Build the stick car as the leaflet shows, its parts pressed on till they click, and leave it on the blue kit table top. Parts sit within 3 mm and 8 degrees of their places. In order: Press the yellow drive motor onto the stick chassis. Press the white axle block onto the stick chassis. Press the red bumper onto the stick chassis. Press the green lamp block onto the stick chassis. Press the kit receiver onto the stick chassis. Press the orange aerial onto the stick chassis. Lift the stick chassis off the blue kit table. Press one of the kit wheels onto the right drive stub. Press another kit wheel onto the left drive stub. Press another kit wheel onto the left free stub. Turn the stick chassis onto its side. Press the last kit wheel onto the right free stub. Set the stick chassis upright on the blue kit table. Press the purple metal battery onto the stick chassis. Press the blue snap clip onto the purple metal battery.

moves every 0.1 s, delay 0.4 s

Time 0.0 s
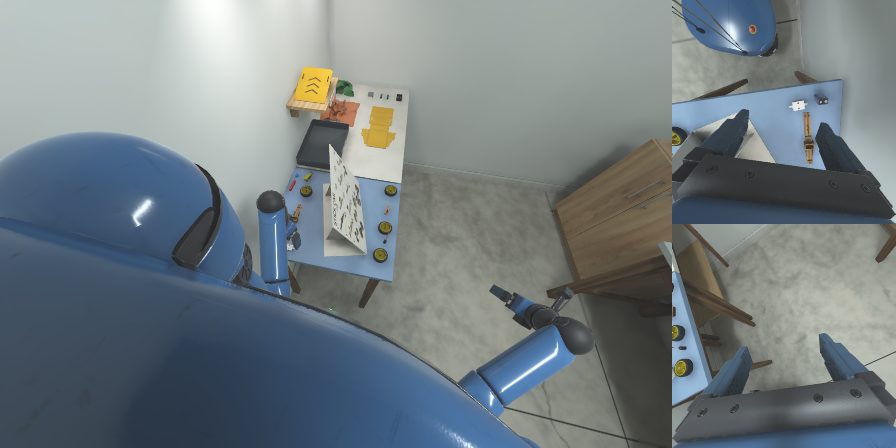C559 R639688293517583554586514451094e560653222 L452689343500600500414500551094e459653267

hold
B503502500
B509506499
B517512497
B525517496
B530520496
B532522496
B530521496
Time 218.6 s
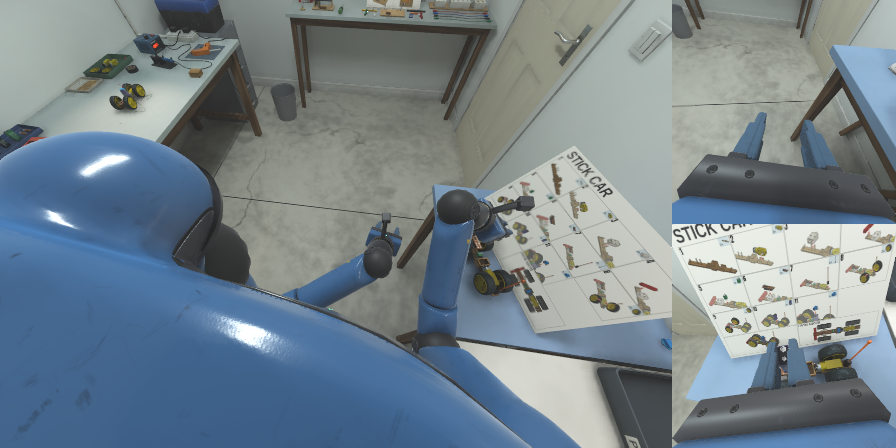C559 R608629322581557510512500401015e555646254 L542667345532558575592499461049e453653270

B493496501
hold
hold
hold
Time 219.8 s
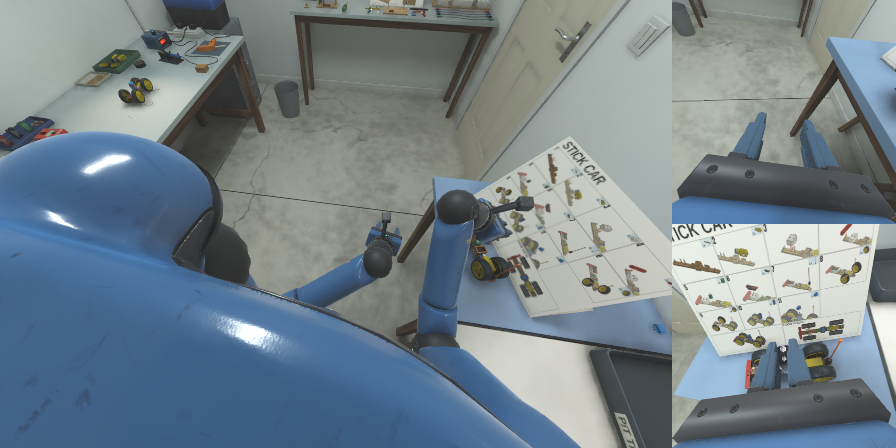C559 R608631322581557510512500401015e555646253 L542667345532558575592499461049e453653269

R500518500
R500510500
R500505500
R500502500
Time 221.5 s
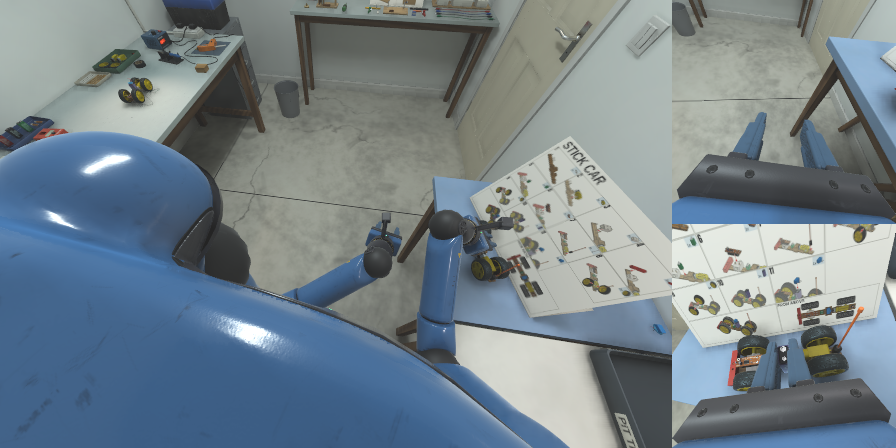C559 R610647322580559512512504401015e555649244 L542667344532558575592499461049e453653269

R502506500501500501500
R500506499
R500505499
hold
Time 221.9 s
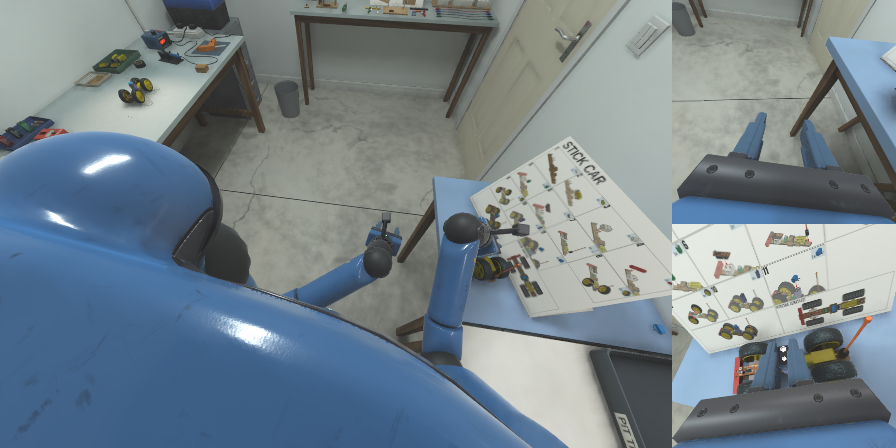C559 R614648322574564518510515402015e557650243 L542667344532558575592499461049e453653269

R501501500
hold
R500500499498500499500
R500499500496500497500
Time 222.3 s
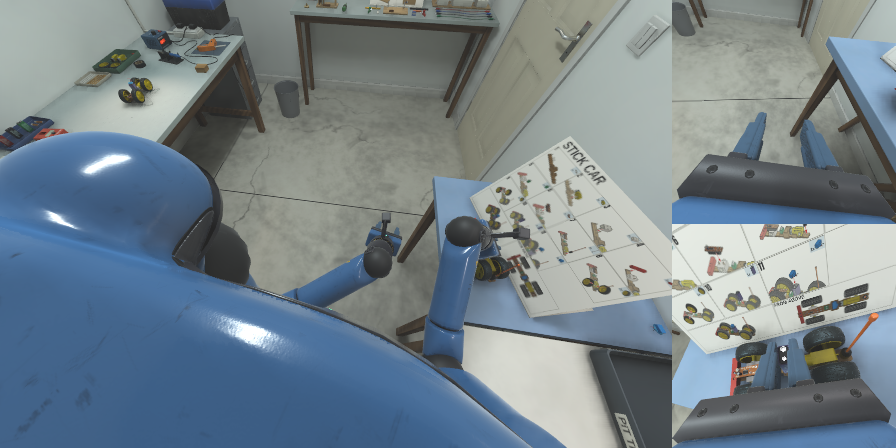C559 R614651321574565518510516402015e557650242 L542667344532558575592499461049e453653269

R499499501495500495500
R498500502494500495500
R499500501494500495500
R499500501494500495500
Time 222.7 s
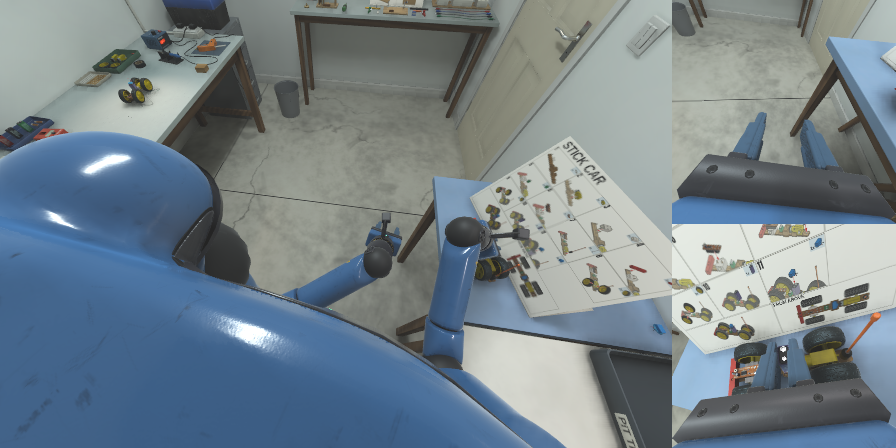C559 R615651321574565517510515402015e557650242 L542667344532558575592499461049e453653269

R499500501495500496500
R499502501497500498500
R500503500
hold
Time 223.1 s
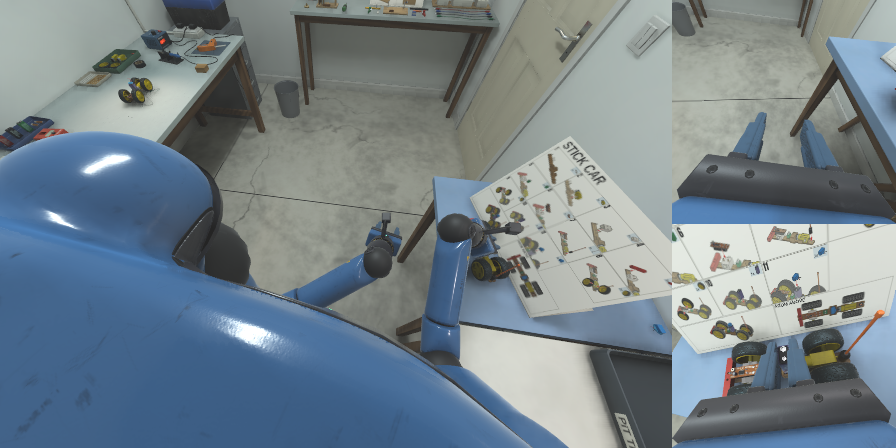C559 R614651322579560511511504401015e556649244 L542667344532558575592499461049e453653269

hold
hold
R500502500
R500504500
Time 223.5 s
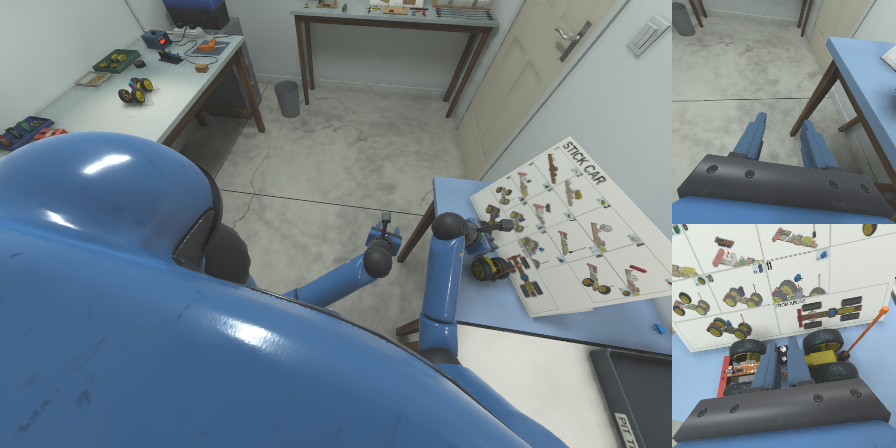C559 R614652322581558509511500401015e556649244 L542667344532558575592499461049e453653269

R500505500
R500505500
R500505500
R500505500
hold
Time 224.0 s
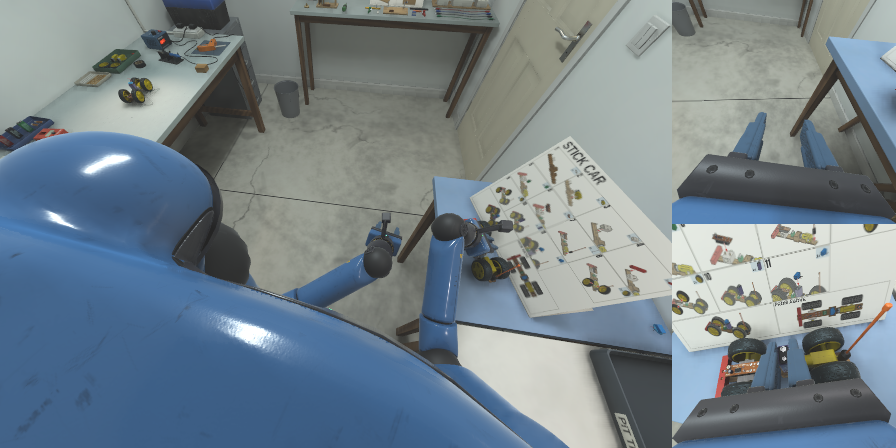C559 R614653322581558509511500401015e556649244 L542667344532558575592499461049e453653269

hold
hold
R500501500
R500500500499500500513
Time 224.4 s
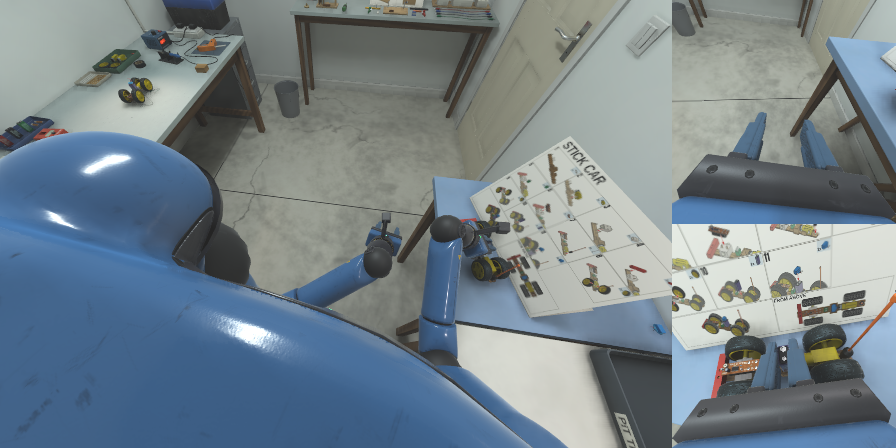C559 R614655322581558509511500401015e556650243 L542667344532558575592499461049e453653269

R500499500
hold
hold
hold
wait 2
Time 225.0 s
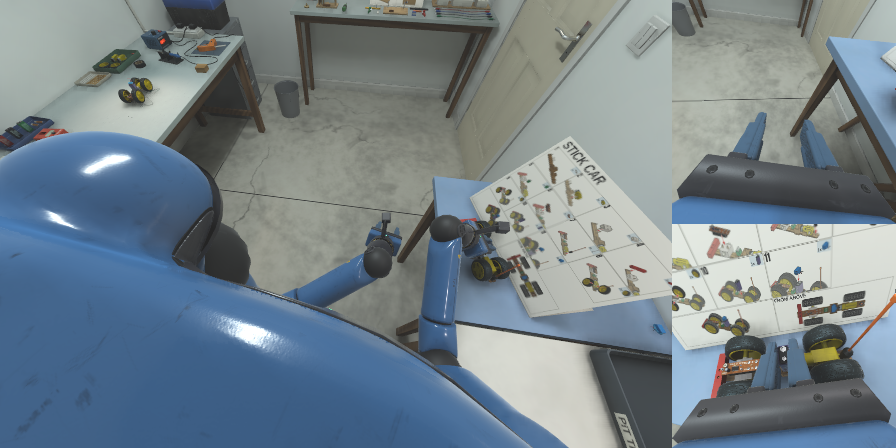C559 R614655322581558509511499401015e555649243 L542667344532558575592499461049e453653269

hold
R499491499
R499480499501500500520
R507471499502503500500
R518465498504507499500
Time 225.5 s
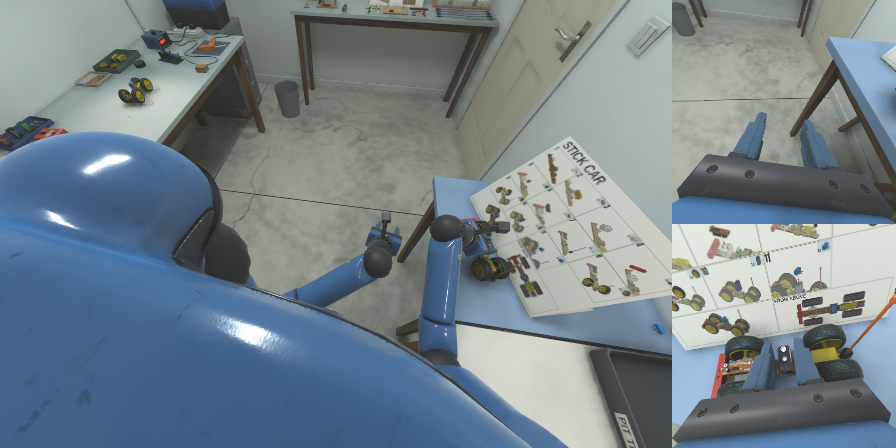C559 R614655322581558509511499401028e555649243 L542667344532558575592499461049e453653269

R527462498506509499500
R533461497506511499500
R536461497506512499500
R536461497507511499500
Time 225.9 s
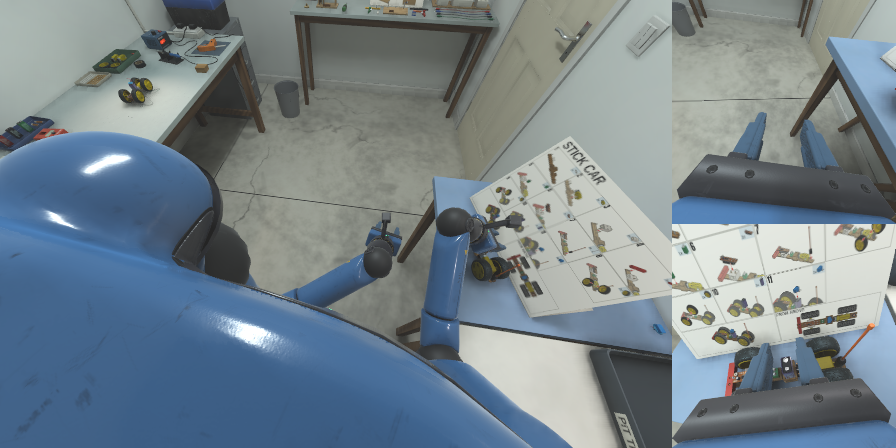C559 R618643322582557507506503400048e557648249 L543667345532558575592499461049e453653269

R535460496507511499500
R535460497507512498500
R535461497507512498500
R535461497507511499500
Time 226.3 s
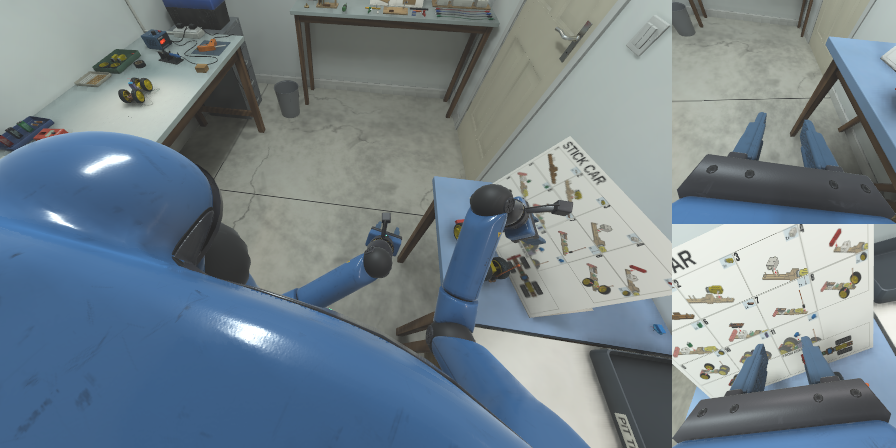C559 R631628321583556499491512401048e563643258 L542667344532558575592499461049e453653269

R535461497507511499500
R535461496508512499500
R537466492509514498500
R540473487511516498500
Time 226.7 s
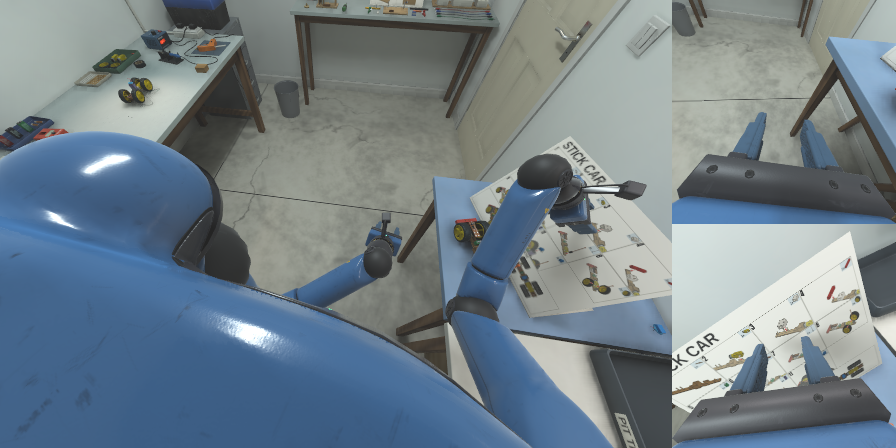C559 R649608319583555489472524407048e576630272 L542667344532558575592499461049e453653269

R541487478514519499500
R541501471517521499500
R540510468518522499500
R539513467518522498500
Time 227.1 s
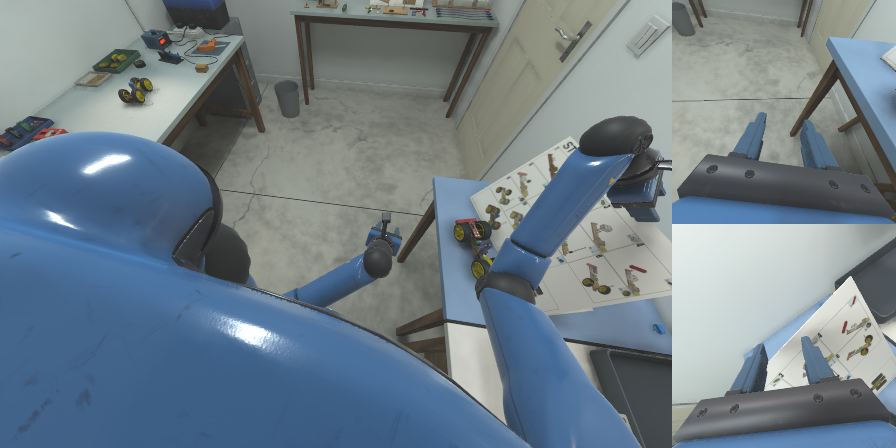C559 R663595317581556481456535417048e586620279 L542667344532558575592499461049e453653269

R536516466518523498500
R534518466520524499500
R531522466523526499500
R527527465525528498500
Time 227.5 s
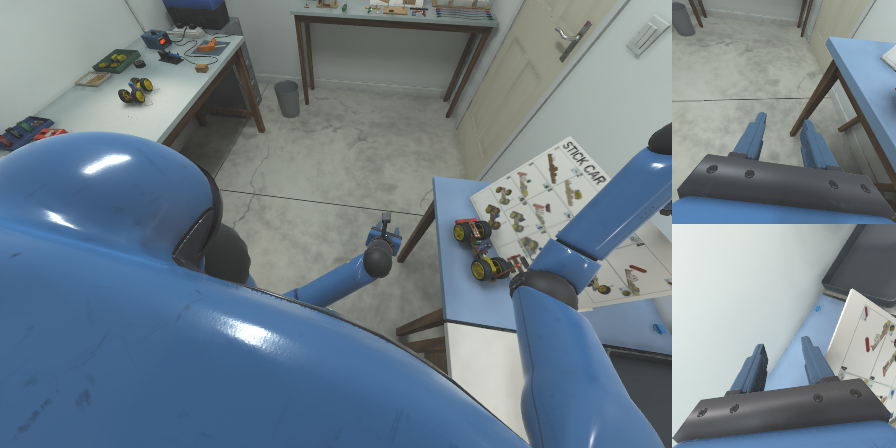C559 R681596304573561470434553447048e599613277 L542667344532558575592499461049e453653269

R522532465527530498500
R518534466529532498500
R517535466530533498500
R518535467530532498500
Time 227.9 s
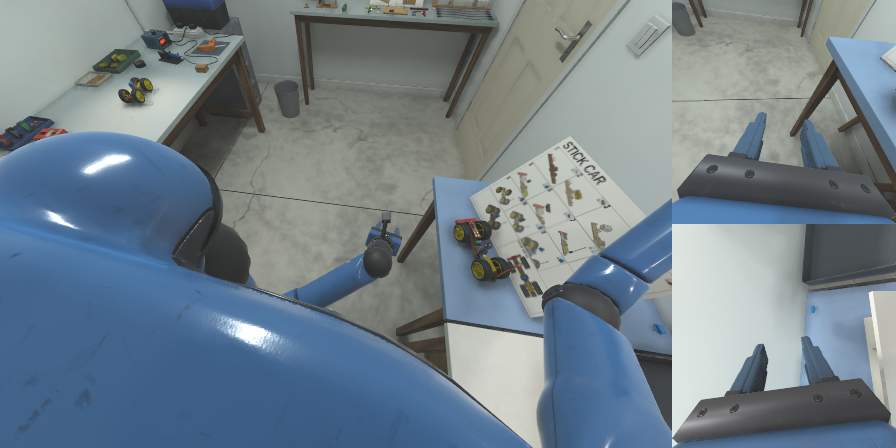C559 R698607287560572465424565503048e612610266 L542667344532558575592499461049e453653269

R519536470530532498500
R520538474529533498500
R520542484526531498500
R519545494523528499500
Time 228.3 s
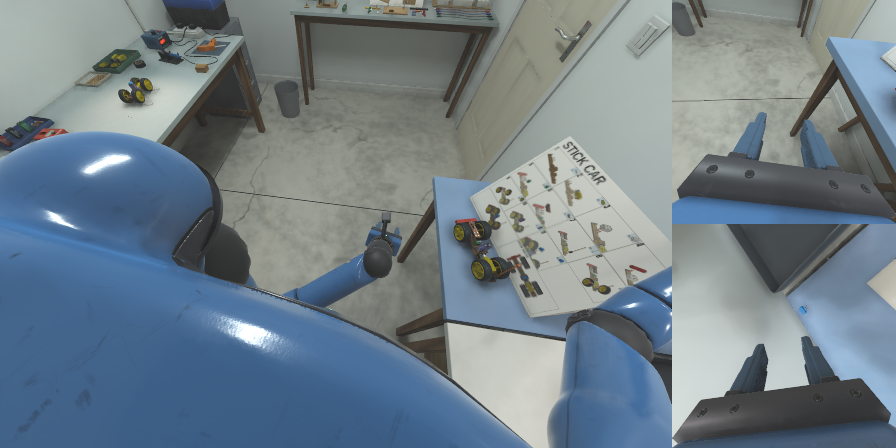C559 R705621274547584473438554558048e617611257 L542667344532558575592499461049e453653269

R516541502519523500500
R514534507514518500500
R510524507510513499500
R506515505506508499500
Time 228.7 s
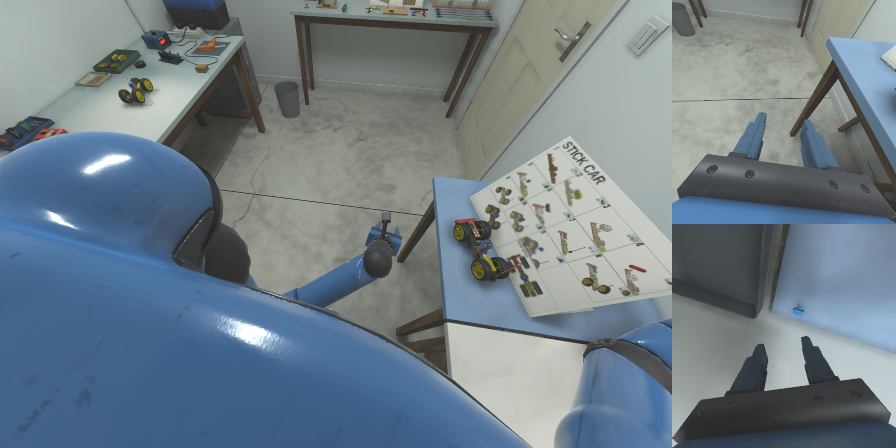C559 R715642265539591490483518597048e622614244 L542667345532558575592499461049e453653269

R503508503503504500500
R502503503502502500500
R501501502
R500501501
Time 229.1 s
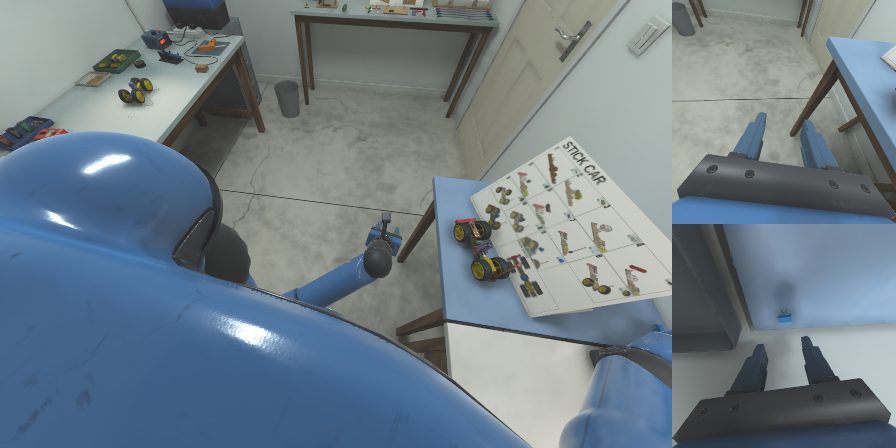C559 R719653267537593497503502600048e623613242 L542667344532558575592499461049e453653269

hold
R500500500
hold
hold
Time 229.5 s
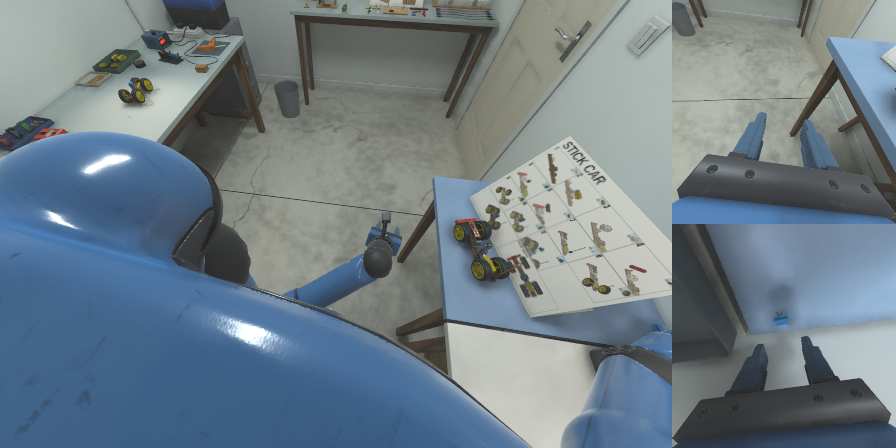C559 R720655268537593498506500600048e624611243 L542667344532558575592499461049e453653269

hold
R501508500
R502516500
R502520500
R502520500
R502516500500501500500
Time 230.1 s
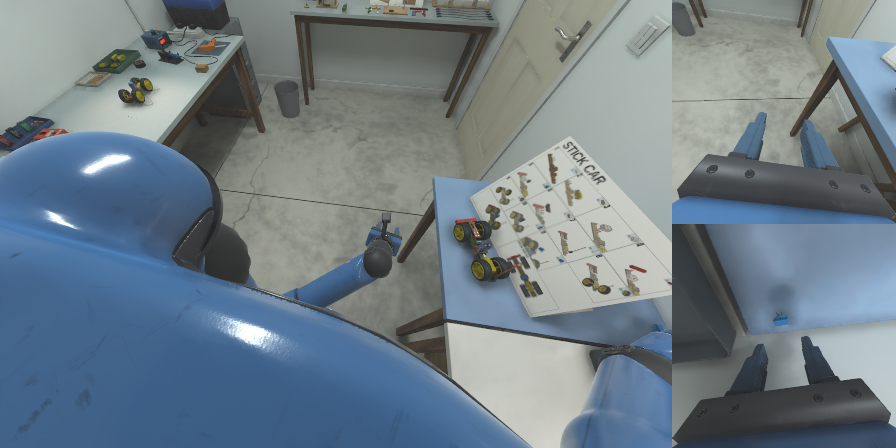C559 R721655268537593498506500600048e624612243 L542667344532558575592499461049e453653269

R501510500
R500507500
R500505500
R500502500
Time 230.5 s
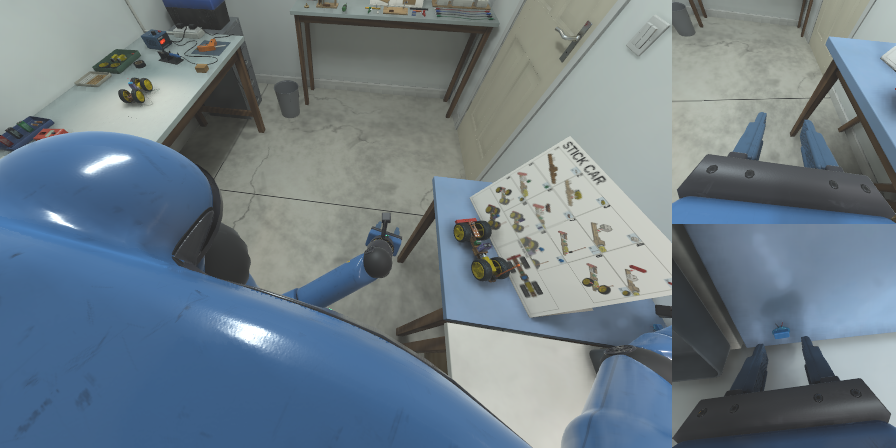C559 R722665268537593497507500600048e624611243 L542667344532558575592499461049e453653269

hold
R500500500501500500460
R500500500501500500460
R499500500500500500460
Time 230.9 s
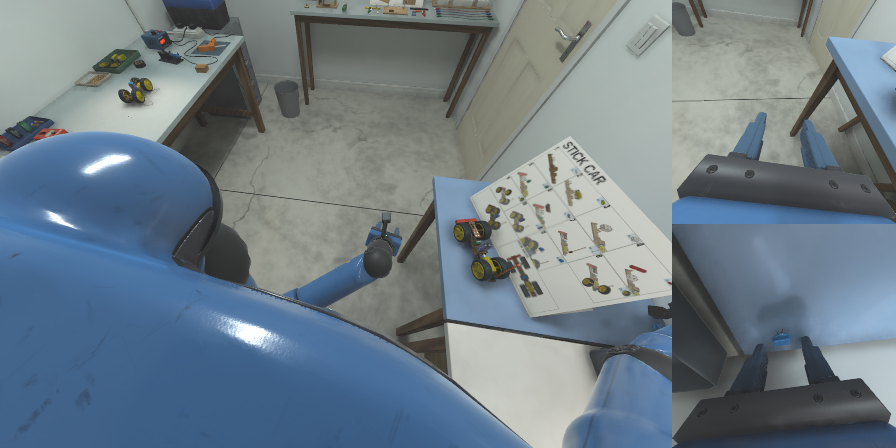C559 R722667268537593497507500600048e625610243 L542667344532558575592499461049e453653269

hold
R500499500500500500466
hold
hold
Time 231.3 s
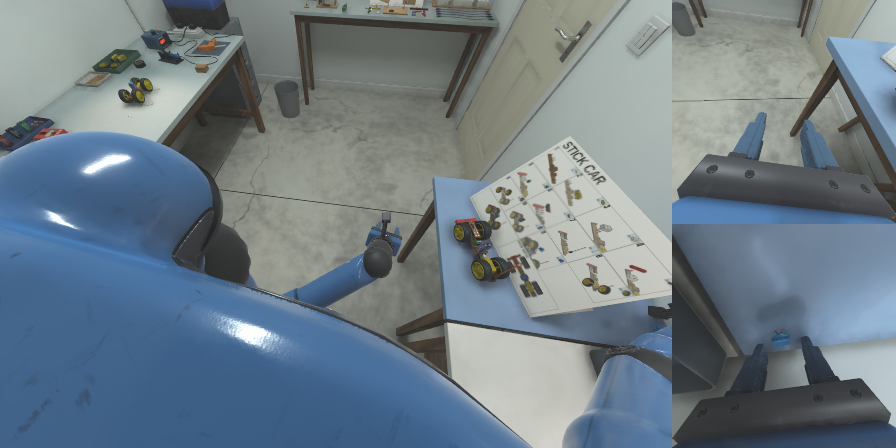C559 R722667268537593498507499600042e625611243 L542667344532558575592499461049e453653269

hold
R500500500
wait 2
R499491500
R498481500499498499500
R494475503498488495500
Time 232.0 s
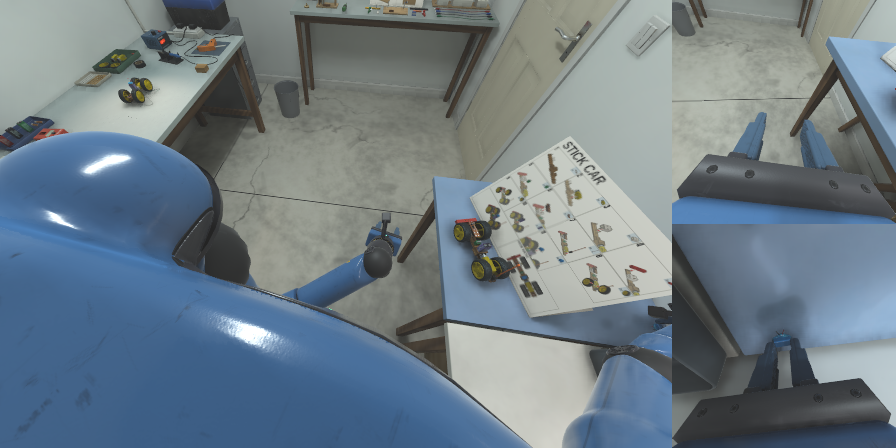C559 R722667268537593498507499600021e625611243 L542667344532558575592499461049e453653269

R490472506497477490500
R487471509496469486500
R487470513495464484500
R490464519493468485500
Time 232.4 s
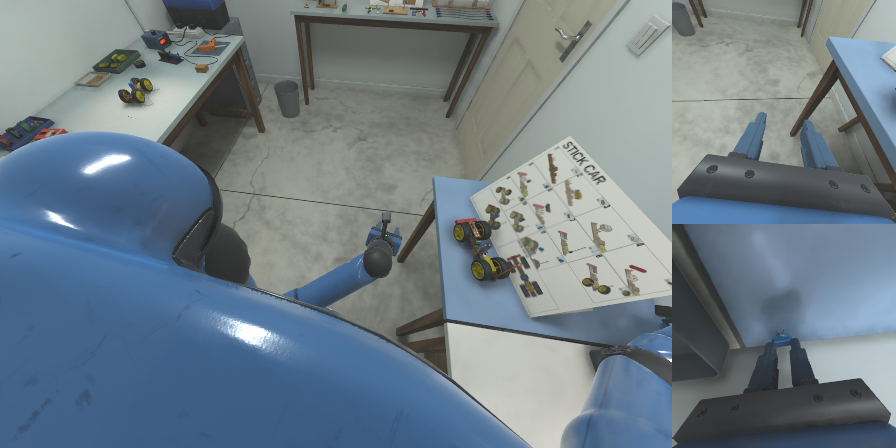C559 R721662268539592499503500600021e624612242 L542667344532558575592499461049e453653269

R494457524491474487500
R495454526490477489500
R494453524488479490500
R490453520482480491500
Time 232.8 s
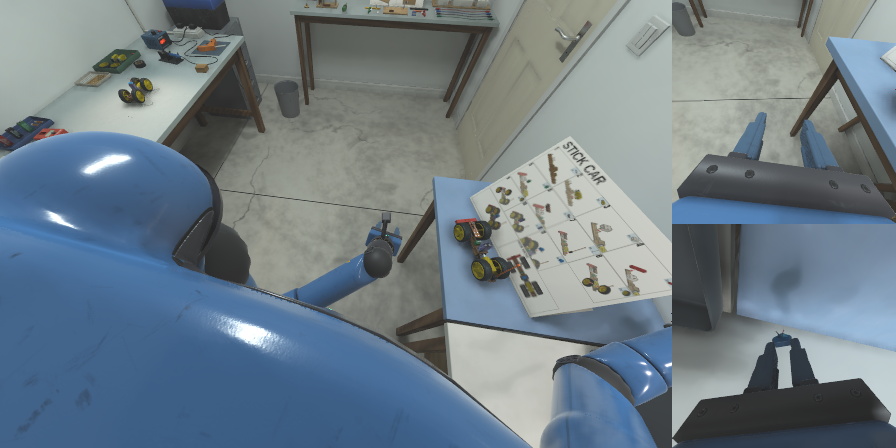C559 R716648273554583515458511590021e614626239 L542667345532558575592499461049e453653269

R484454515477480492500
R478456510472480492500
R473459507468481492500
R467463507466480493500
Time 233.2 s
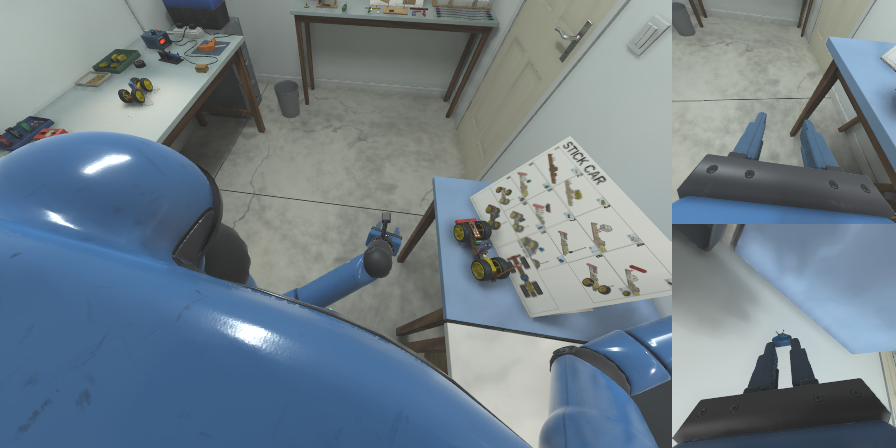C559 R712625284562576520432539563021e614623245 L542667344532558575592499461049e453653269

R461468507466479493500
R457474506468479494500
R454479506469480494500
R453483507469480494500
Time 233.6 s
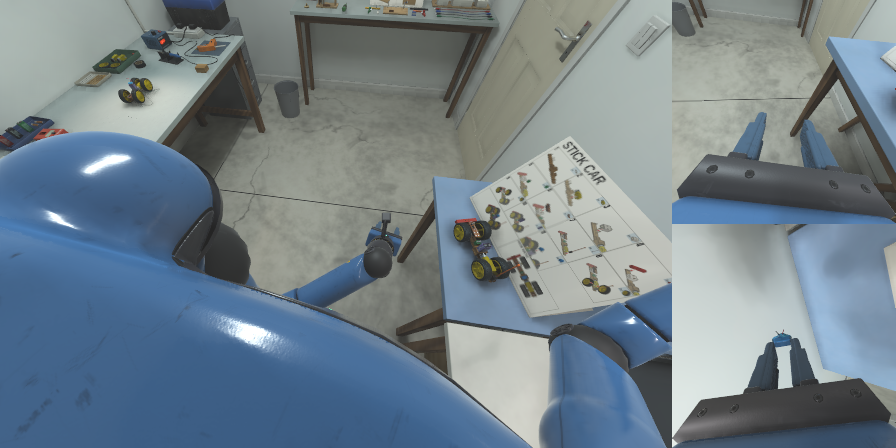C559 R702609288567574507426564522021e613620252 L542667344532558575592499461049e453653269

R453488509470479495500
R455501513473481496500
R458514517477483497500
R463526519482486499500
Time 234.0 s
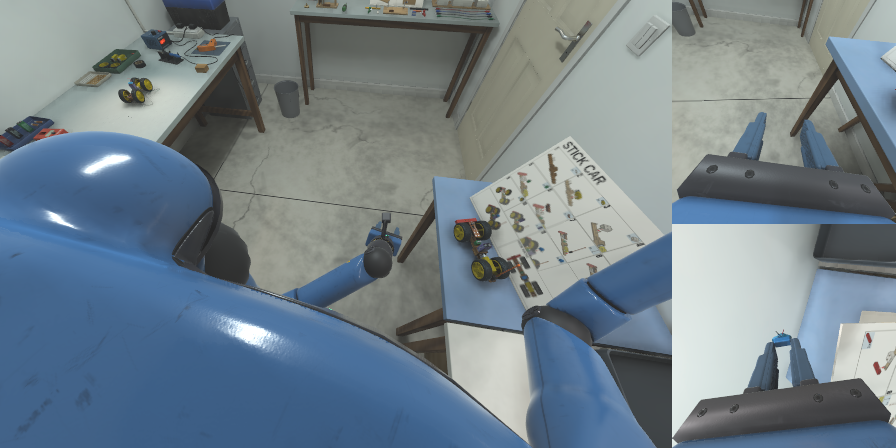C559 R680597291575566495438567459021e602623263 L542667344532558575592499461049e453653269

R467533520486488500500
R469536520488489500500
R469536521488489499500
R469536521488489499500
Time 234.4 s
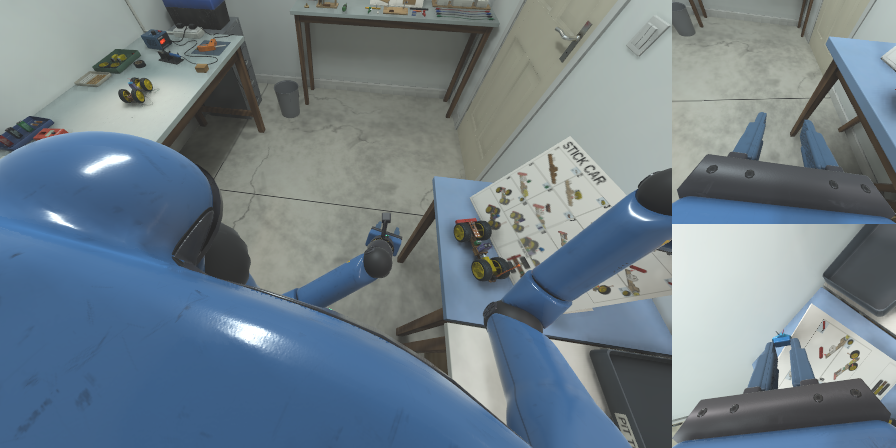C559 R662602298580560493457549424021e587631265 L542667344532558575592499461049e453653269

R469535521488489500500
R469535521488488501500
R468536520488488500500
R469535520489489500500
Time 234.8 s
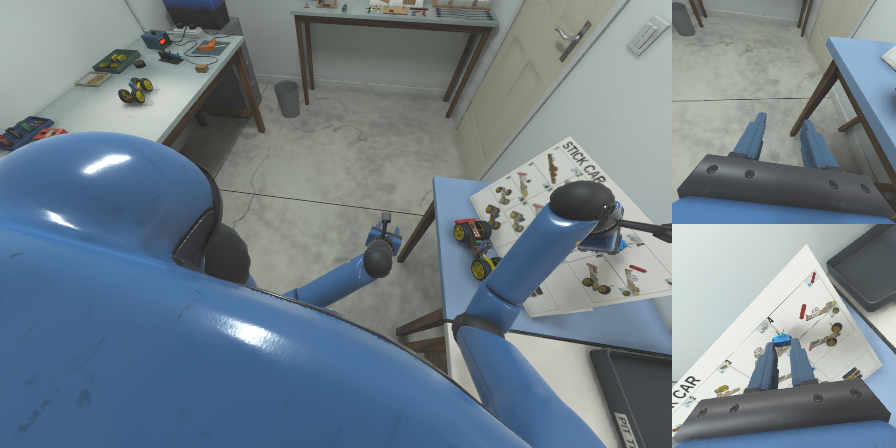C559 R649616306581558495469535412021e577638261 L542667344532558575592499461049e453653269

R470534520489489500500
R473531518490490500500
R478525515491492500500
R484518511494494500500
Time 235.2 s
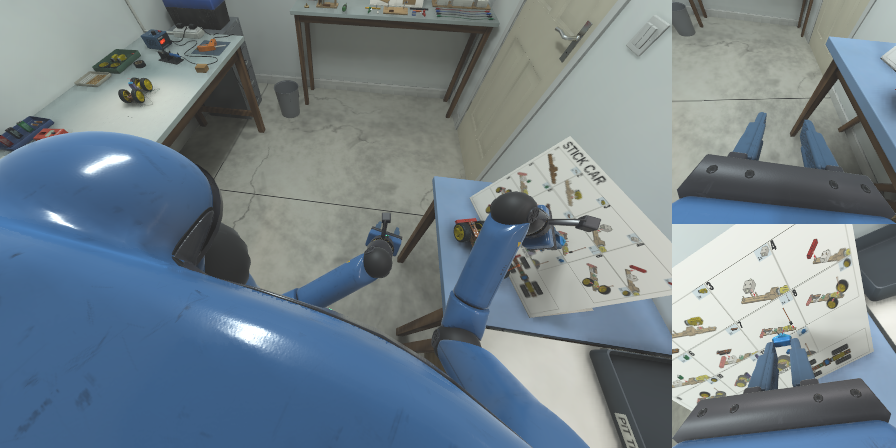C559 R635632315582557499486518403021e566644255 L542667344532558575592499461049e453653269

R489512506496496500500
R493507504
R497503502499499501500
R499501501
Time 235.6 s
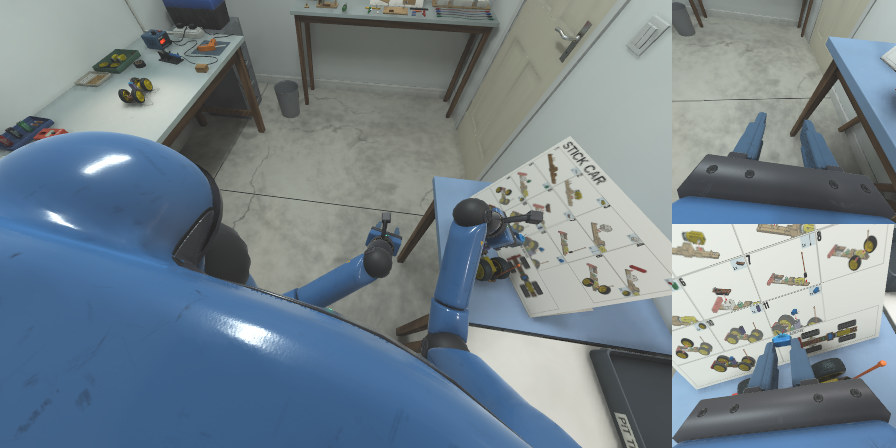C559 R624644323582557501500503400021e560646252 L542667344532558575592499461049e453653269

hold
hold
R500499500
R500496500e500497500 L500496500e500497500
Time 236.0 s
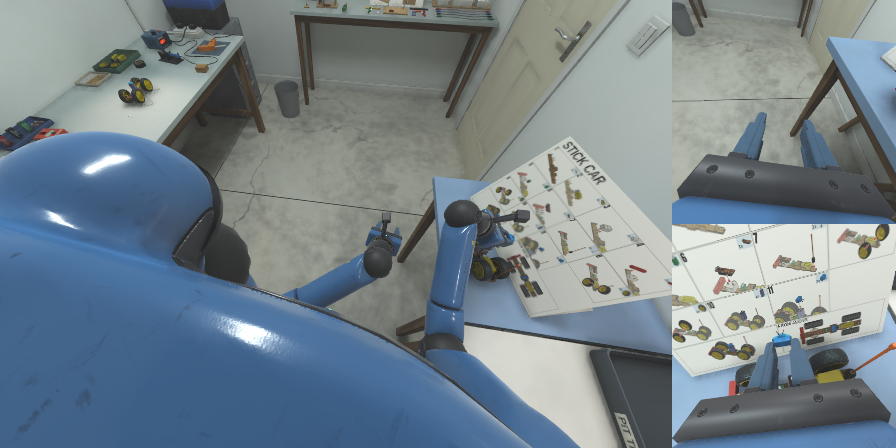C559 R622647324582557502503500400021e559646252 L542667344532558575592499461049e453653269

R500491500e500491500 L500491500e500491500
R500485500e500485500 L500485500e500484500
R500480500e500481500 L500480500e500481500
R499475499e500479501 L500475500e501480500
R499474499e500479502 L500474499e501480501
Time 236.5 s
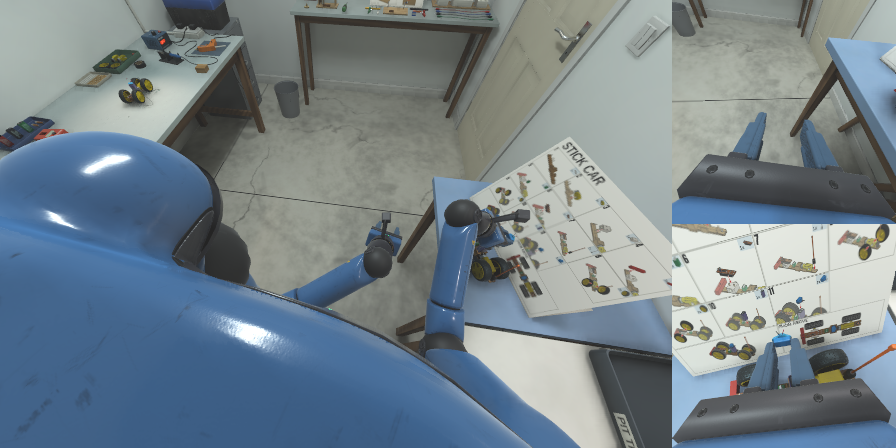C559 R621647324582557502503500400021e559646252 L542667344532558575592499461049e453653269

R500477500e500480501 L500477499e501480500
R500480500e500480500 L500480500e500480500
R500480500e500480500 L500480500e500480500
R500481500e500481499 L500482500e499480500
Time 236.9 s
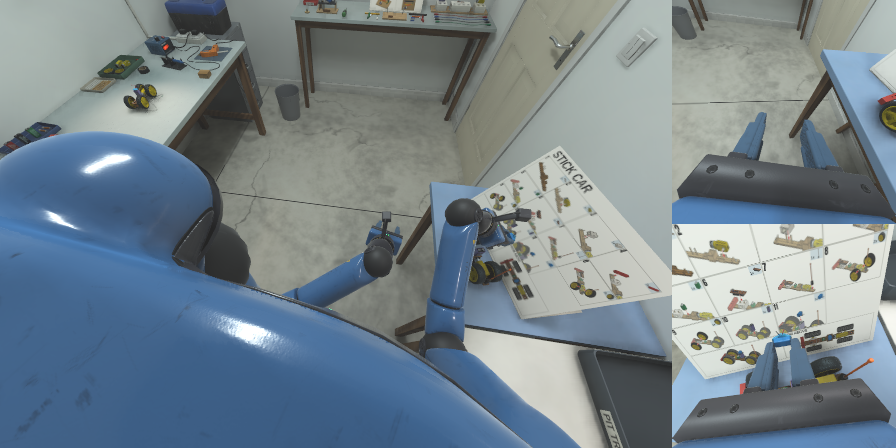C559 R621645324582557502503500400021e559647252 L542665345532558575592499461049e453654269

R500481500e500480499 L500481500e499480500
R500481500e500480499 L499480500e500480500
R500481500e500480499 L499480500e500480500
R500480500e500480500 L500480500e500480500
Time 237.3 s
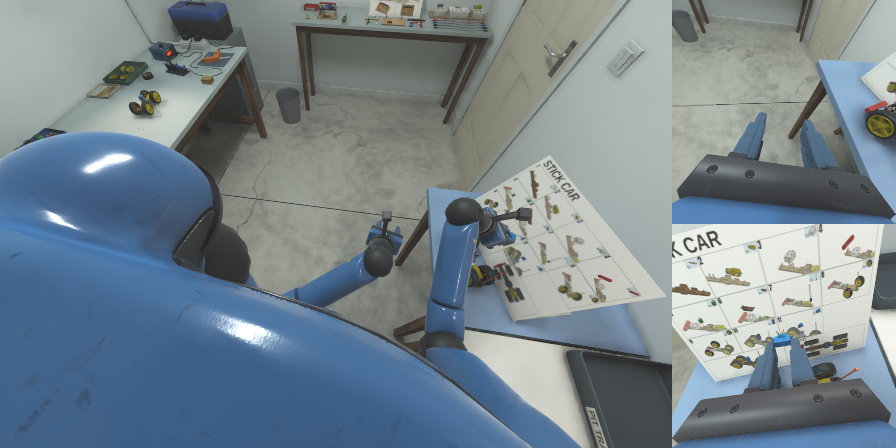C559 R621645324582557502503500400021e559647252 L542665344532558575592499461049e454654270

R500479500e500480500 L500480500e500480500
R500480499e500480500 L500480500e500480500
R500480499e500480499 L500480500e500480500
R500482500e500480499 L500483500e499480500
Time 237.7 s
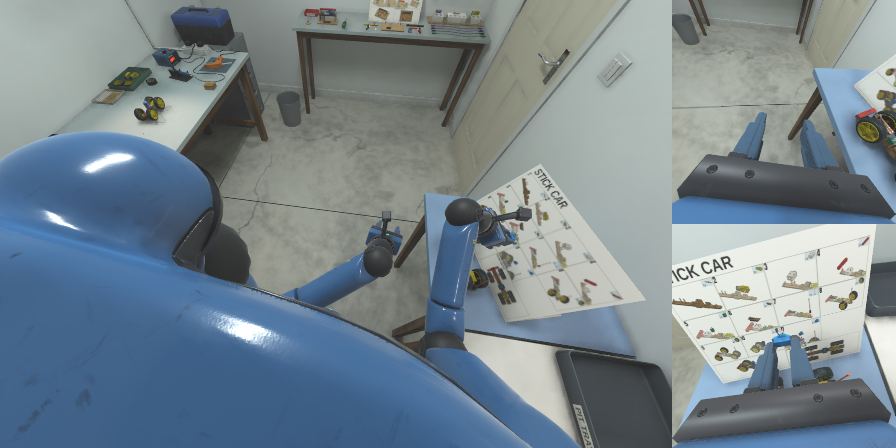C559 R621646324582557502503500400021e559647252 L542665344532558575592499461049e453654269

R500487500e499482498 L500488500e498481499
R500494500 L500494500
hold
hold
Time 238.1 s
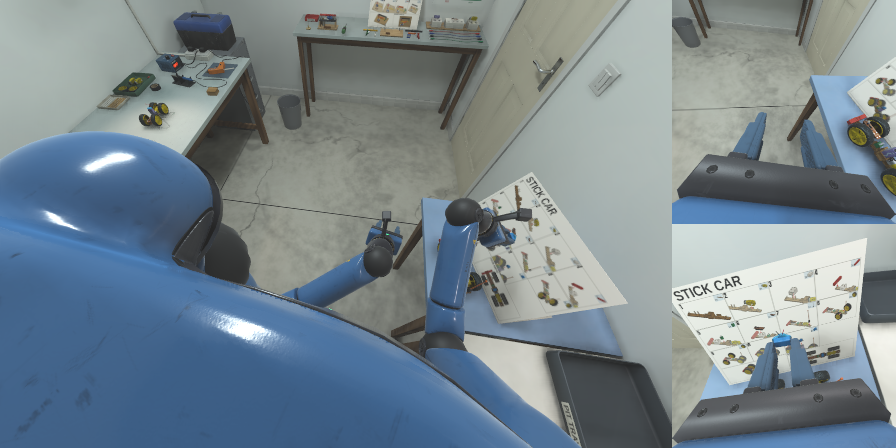C559 R621646324582558502503500400021e559646252 L542666345532558575592499461049e453653269

hold
hold
R498505499504505504500
R496513498509512510500
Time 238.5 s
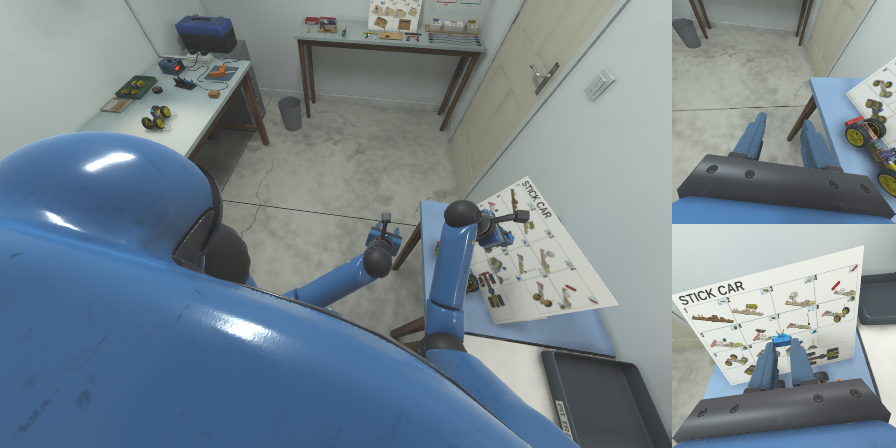C559 R621647324582558502503500400021e559646252 L542667345532558575592499461049e453653269

R495521497515519517500
R494528497519524522500
R492531498521527524500
R491531499522528525500
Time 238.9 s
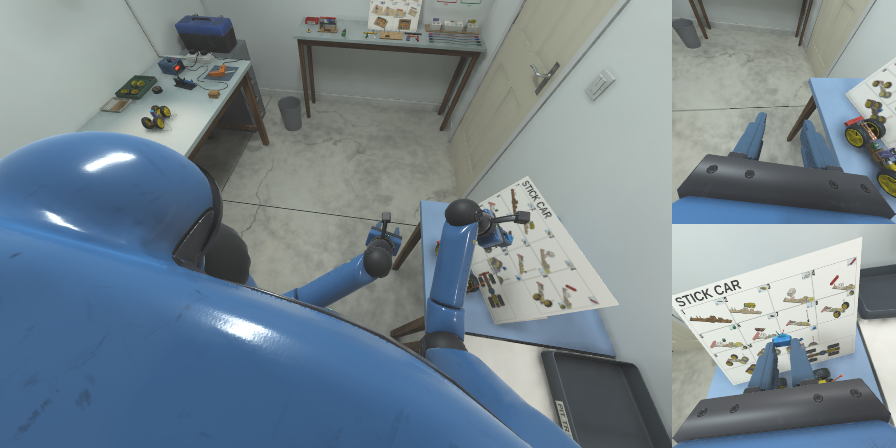C559 R621649324579561500497504400021e559646252 L542667345532558575592499461049e453653269

R490531499523529526500 L500499499
R490530500523529527500
R490529501523529527500
R491528502523529525500
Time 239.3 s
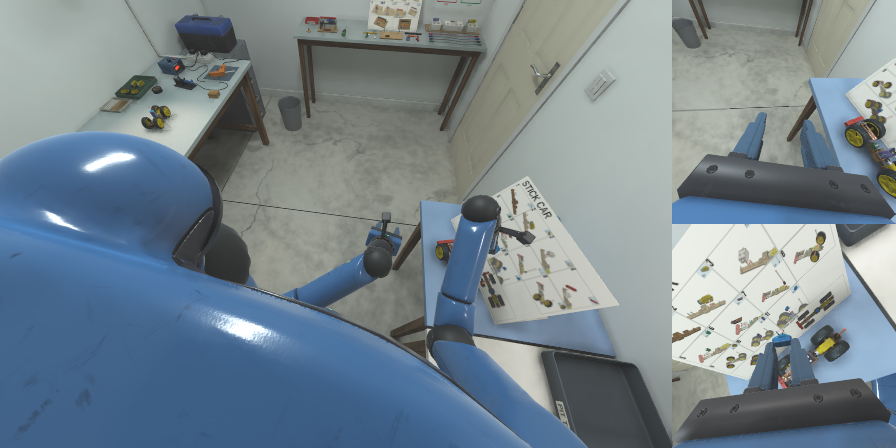C559 R618662323554584496456524414021e563644255 L542667345532558575592499461049e453653269

R492525502521526523500
R494520502518522520500
R496514502513516514500
R497509502509511509500
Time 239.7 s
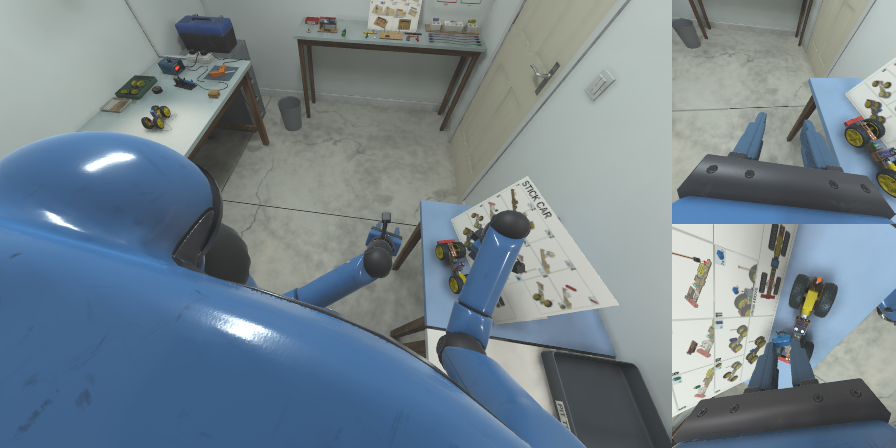C559 R614675323518598512415521452021e568645251 L542667344532558575592499461049e453653269

R498505501505506505500
R499503500502503503500
R500502500501501501500
R500500500501500500500
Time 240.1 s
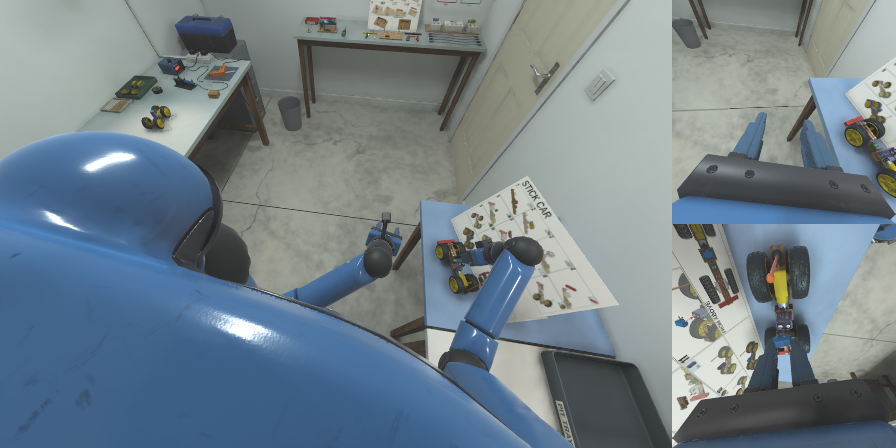C559 R611684325498594535401503485021e568649241 L542667345532558575592499461049e453653269

hold
R500500500
hold
hold
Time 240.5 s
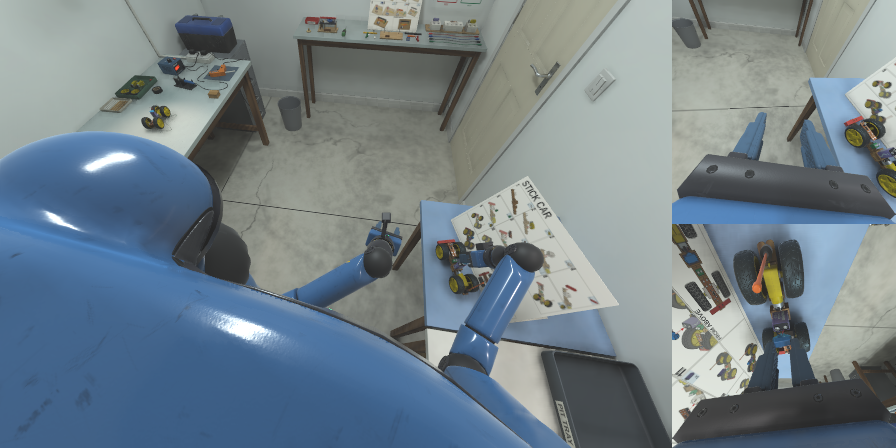C559 R611684325496593537401501488021e568649240 L542667344532558575592499461049e453653269

hold
R500503500500501501500
R500507500
R500508500
R499507499
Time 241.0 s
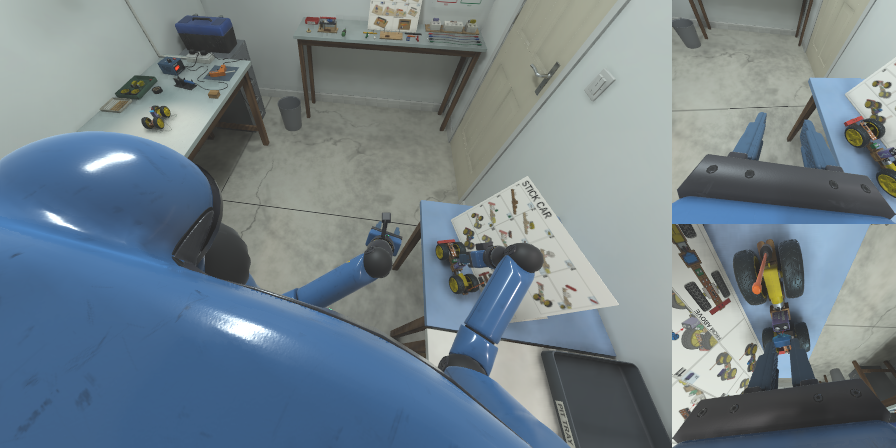C559 R611685325496593537401501488021e568649240 L542667344532558575592499461049e453653269

R499505500
R500503500
hold
R500500500
